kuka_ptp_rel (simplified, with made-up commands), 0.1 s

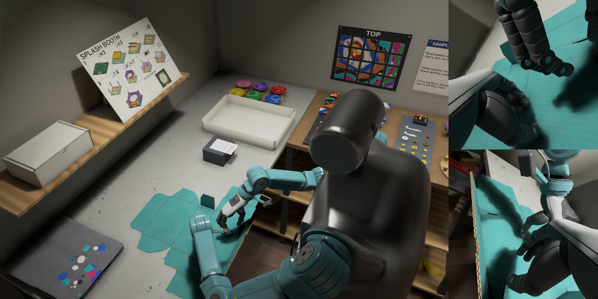R joints 22 16 -38 112 27 -76 -2, 412 -40 62, 1 1 -100, 68 74 2, 34, tips 16 23 124, 21 72 125, 4 72 125. L joints 43 18 -56 83 42 -55 0, 500 27 17, 0 -1 -100, -66 75 -1, 32, tips 15 -24 124, 21 -71 125, 4 -71 125. Torso joints 387. Base. Camera 0 692 1129, 39 -66 -64, -88 -47 -5

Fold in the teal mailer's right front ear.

R: PTP_REL {A1 0.09, A2 0.06, A3 0.03, A4 -0.29, A5 0.47, A6 0.45, A7 -0.64}
R: GRIP(35.5)
L: PTP_REL {A1 -0.04, A2 0.03, A3 -0.01, A4 0.16, A5 -0.11, A6 -0.06, A7 0.12}
L: GRIP(35.2)
